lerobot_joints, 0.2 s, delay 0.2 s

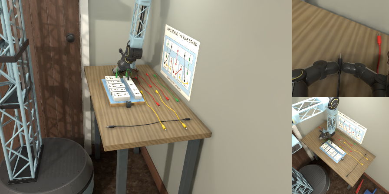R joints 0 91 4 95 84 41 -110, 513 229 12, -15 70 -70, 92 35 15, 3, tips 0 -15 158, 30 108 170, 0 12 161, -30 114 166. Torso joints 900. Camera 265 -1342 616, 24 86 -44, 97 -23 8
{"j1.pos": -0.3, "j2.pos": 91.0, "j3.pos": 3.7, "j4.pos": 94.9, "j5.pos": 84.1, "j6.pos": 40.9, "j7.pos": -110.1, "grip.pos": 2, "thumb_x.pos": 0.0, "thumb_y.pos": -14.6, "thumb_z.pos": 158.4, "index_x.pos": 30.3, "index_y.pos": 107.7, "index_z.pos": 170.3, "middle_x.pos": 0.0, "middle_y.pos": 11.5, "middle_z.pos": 160.9, "ring_x.pos": -30.3, "ring_y.pos": 113.9, "ring_z.pos": 165.9, "t1.pos": 900.0}

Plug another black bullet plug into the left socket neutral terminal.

{"j1.pos": 0.1, "j2.pos": 88.1, "j3.pos": 3.4, "j4.pos": 97.6, "j5.pos": 82.8, "j6.pos": 41.2, "j7.pos": -108.7, "grip.pos": 0, "thumb_x.pos": 0.0, "thumb_y.pos": 0.3, "thumb_z.pos": 148.1, "index_x.pos": 30.3, "index_y.pos": 103.7, "index_z.pos": 172.3, "middle_x.pos": 0.0, "middle_y.pos": -13.3, "middle_z.pos": 143.7, "ring_x.pos": -30.3, "ring_y.pos": 100.1, "ring_z.pos": 174.6, "t1.pos": 900.1}
